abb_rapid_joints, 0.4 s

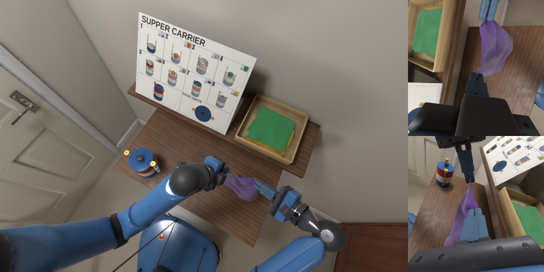R joints 23 6 114 68 -106 76, 484 -170 372, 29 85 -44, 82 2 57, 2. L joints -34 7 127 -2 -96 -60, 478 -44 368, 53 -31 -79, -83 -4 -55, 2. Torso joints 841. Base. Camera 293 -51 1037, 36 17 -92, 47 -88 2
T_ROB_R: MoveAbsJ [22.9,5.8,113.6,68.4,-105.8,75.7], vmax, fine, tool0;
T_ROB_R: g_MoveTo 2.1;
T_ROB_L: MoveAbsJ [-34.2,7.4,126.5,-2.3,-95.7,-60.3], vmax, fine, tool0;
T_ROB_L: g_MoveTo 1.8;
Set_torso [841.0];
Set_base [0.0,0.0,0.0];

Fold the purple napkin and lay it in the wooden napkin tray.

T_ROB_R: MoveAbsJ [22.4,6.1,113.4,68.2,-107.5,75.5], vmax, fine, tool0;
T_ROB_R: g_MoveTo 3.0;
T_ROB_L: MoveAbsJ [-30.9,2.7,126.6,5.7,-88.9,-59.2], vmax, fine, tool0;
T_ROB_L: g_MoveTo 2.9;
Set_base [0.1,0.0,0.0];
